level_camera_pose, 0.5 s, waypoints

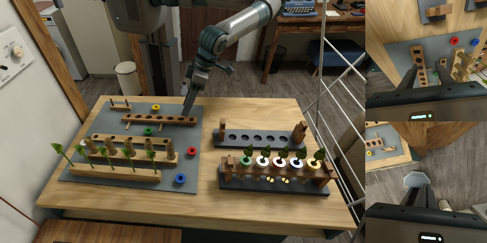R -532 226 945, 0 100 0, -90 0 43, 2. L -12 502 570, -36 93 -13, -9 -17 -98, 59. Base. Camera 1485, -4 71 70, 100 5 0
R367556486500600500410500543002 L497625392464593487491483402059 B500500500

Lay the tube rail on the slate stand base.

R367556486500600500410500543006 L468635404497597475487475404059
